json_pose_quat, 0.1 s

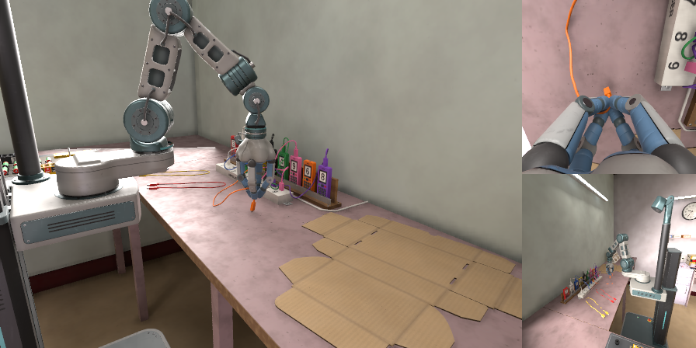R 470 -140 74, 0 0 -100, 70 -72 0, 1, tips 0 -9 160, 11 0 160, 0 11 160, -11 0 160. Base. Camera -42 -921 416, 54 79 -30, 83 -56 1
{"arm": {"position": [0.470, -0.140, 0.074], "rotation": [0.000, -0.926, -0.377, -0.001], "gripper": 0.001, "thumb": [0.000, -0.009, 0.160], "index": [0.011, 0.000, 0.160], "middle": [0.000, 0.011, 0.160], "ring": [-0.011, 0.000, 0.160]}, "base": [0.000, 0.000, 0.000]}

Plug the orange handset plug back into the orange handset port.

{"arm": {"gripper": 0.007, "thumb": [0.000, -0.014, 0.157], "index": [0.013, 0.000, 0.157], "middle": [0.000, 0.014, 0.157], "ring": [-0.013, 0.000, 0.157]}}
